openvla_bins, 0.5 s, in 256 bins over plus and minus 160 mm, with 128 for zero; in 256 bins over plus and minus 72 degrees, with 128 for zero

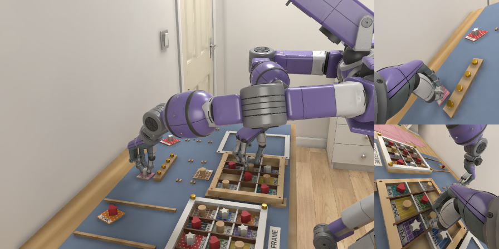R 194 112 1002, 3 95 33, -94 13 -30, 26, tips 16 26 124, 25 66 126, 6 66 125, -10 42 57. L -129 136 1021, 5 93 37, 72 23 -66, 10, tips 15 -33 125, 23 -59 125, 6 -57 126, -10 -40 66. Base. Camera 531, -5 -93 -37

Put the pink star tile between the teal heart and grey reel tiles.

82 100 166 131 153 137 79 128 129 128 127 128 129 128 128 128 128 127 131 128 128 128 128 128 128 0 129 120 127 127 131 128 128 129 127 128 128 127 128 128 128
